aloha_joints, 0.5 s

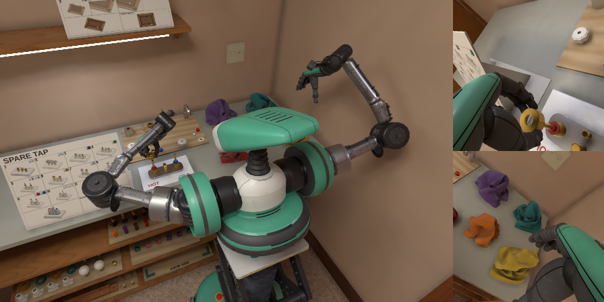R joints 52 108 10 113 113 -97 25, 331 -371 388, 0 0 -100, 100 0 0, 96, tips 15 -12 123, 21 106 124, 4 106 125, -13 107 122, -28 104 102. L joints 104 63 -80 120 62 -114 103, 479 291 157, -1 1 -100, -54 -84 0, 27, tips 15 -24 124, 24 -65 125, 7 -67 126, -10 -43 56, -22 -42 50. Torso joints 212. Base. Camera -438 318 920, 69 -29 -66, -39 -92 0
[1.812, 1.093, -1.397, 2.089, 1.084, -1.994, 1.805, 0.28, 0.015, -0.024, 0.124, 0.024, -0.065, 0.125, 0.007, -0.067, 0.126, -0.010, -0.043, 0.056, -0.022, -0.042, 0.050, 0.905, 1.885, 0.181, 1.964, 1.968, -1.697, 0.431, 1.00, 0.015, -0.012, 0.123, 0.021, 0.106, 0.124, 0.004, 0.106, 0.125, -0.013, 0.107, 0.122, -0.028, 0.104, 0.102, 0.212, 0.000, 0.000, 0.000]

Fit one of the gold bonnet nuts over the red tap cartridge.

[1.816, 1.085, -1.531, 2.085, 1.053, -1.931, 1.846, 0.13, 0.017, -0.054, 0.114, 0.022, -0.050, 0.120, 0.006, -0.053, 0.119, -0.010, -0.043, 0.056, -0.021, -0.042, 0.050, 0.905, 1.886, 0.181, 1.964, 1.969, -1.698, 0.431, 1.00, 0.015, -0.012, 0.123, 0.021, 0.106, 0.124, 0.004, 0.106, 0.125, -0.013, 0.107, 0.122, -0.028, 0.104, 0.102, 0.211, 0.000, 0.000, 0.000]
